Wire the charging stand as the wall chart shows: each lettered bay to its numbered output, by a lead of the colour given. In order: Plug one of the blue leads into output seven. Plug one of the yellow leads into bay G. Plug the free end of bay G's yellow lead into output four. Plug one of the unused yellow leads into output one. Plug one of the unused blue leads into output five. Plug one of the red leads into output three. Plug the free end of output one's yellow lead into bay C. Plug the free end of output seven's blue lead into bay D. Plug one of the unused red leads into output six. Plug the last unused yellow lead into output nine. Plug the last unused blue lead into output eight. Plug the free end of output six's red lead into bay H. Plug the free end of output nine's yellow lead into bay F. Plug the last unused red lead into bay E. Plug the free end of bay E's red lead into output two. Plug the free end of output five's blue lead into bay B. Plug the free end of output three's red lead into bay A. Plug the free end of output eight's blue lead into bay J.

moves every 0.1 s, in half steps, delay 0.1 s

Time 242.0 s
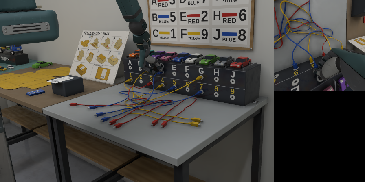C516 R520576587577563511438568538000t518539623i516559626m506545563e468451532

Rt498525488i506468484
Rt498525489
Ri506469485
hold
Rt499524489
Rt499519493i504477491
R502500501t499507498i501492498
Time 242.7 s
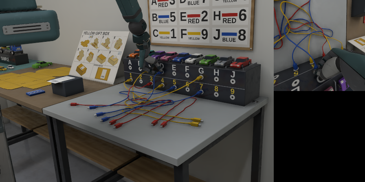C516 R520576587576563511438568538000t516538624i516558626m506545563e468450532

R502500504t500499500i500501500
Rt500497500i499503500
R499498502t499495500i499505499
R482488490500498500500t499491500i499508499m500499505
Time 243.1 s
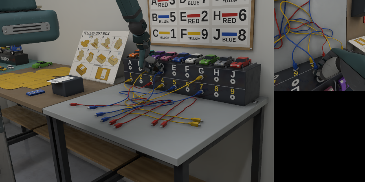C516 R520576587576563511438568538002t517536624i516560627m506545563e468451532

R466476476i499506499m500499504
R459478457505514503500t499496500i500502500m500499508
R464488440511532508500i500499500m500500505
R473496434515546513500
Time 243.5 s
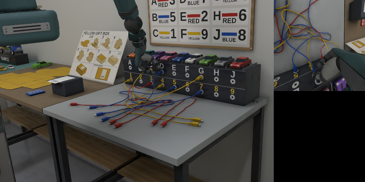C516 R514573583576564510438567541013t516528624i515567626m506544567e466444530

R478500433517552514500m500500502
R480500437520554514500m500500502
R482502436520554514500m500500502
R485502438518554515500m500500502
